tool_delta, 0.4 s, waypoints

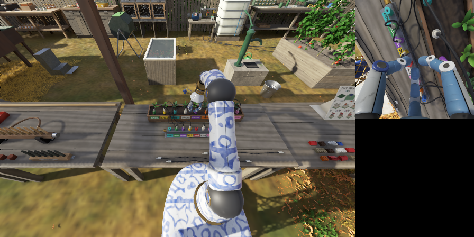R 104 629 591, -23 97 -10, 74 24 62, 17, tips 0 -17 146, 14 9 147, -14 9 147. Base. Head 0 51. Camera 825, 0 78 63, 100 0 0

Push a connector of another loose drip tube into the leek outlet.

R365490507542513534499t500499500i500500500m500500500 B500500500 E500500
